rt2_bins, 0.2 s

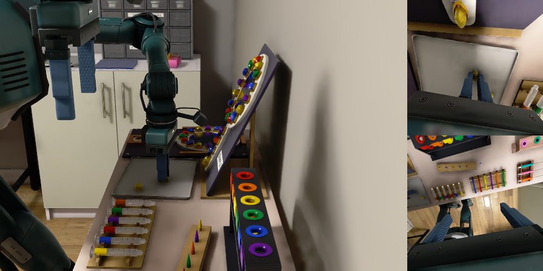R 301 -294 1122, 0 0 -100, 0 -100 0, 110. L 376 99 823, 0 0 -100, -17 -99 0, 12. Base. Camera 458 -885 1290, 1 94 -35, 100 -1 1

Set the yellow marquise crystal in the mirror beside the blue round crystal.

0 128 128 128 128 128 128 0 128 128 131 128 128 128 255 128 128 128
